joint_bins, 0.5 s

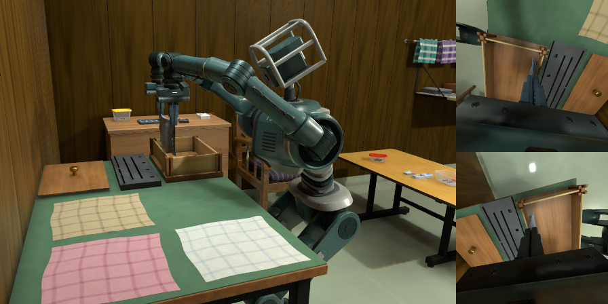R joints 137 57 -113 91 -65 107 -59, 431 -337 208, 0 0 -100, -100 -3 0, 2. L joints 130 -13 -106 56 -44 94 -24, 421 -122 207, 0 0 -100, 100 2 0, 2. Torso joints 217. Base. Camera 684 1186 458, -33 -91 -26, -94 33 2

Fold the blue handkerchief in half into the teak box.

118 139 119 148 119 108 133 0 117 134 122 152 121 106 137 0 128 128 128 128
